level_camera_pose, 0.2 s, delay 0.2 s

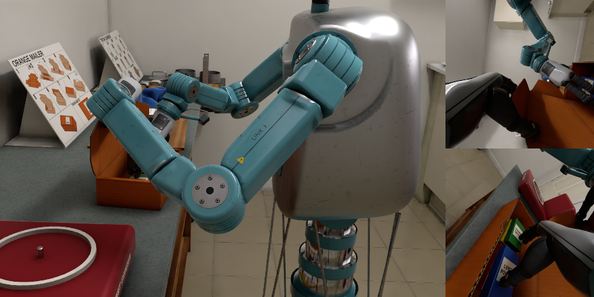R -179 460 1149, -34 94 10, -33 -2 -94, 89, tips 15 -6 125, 21 99 125, 4 98 125. L -233 292 1078, -46 58 67, -41 53 -74, 79, tips 19 0 125, 19 -93 125, 4 -95 126. Base. Camera 1317, 1 33 94, 100 -4 0
R455615537466594510467498406089t500500500i500500500m500500500 L442573520454558567459553426079t500500500i500500500m500500500 B500500500

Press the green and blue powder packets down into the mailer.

R455617538467594510467499406074t503508501i502497501 L443582520442553562452540421081t492501499i504498500m500499500
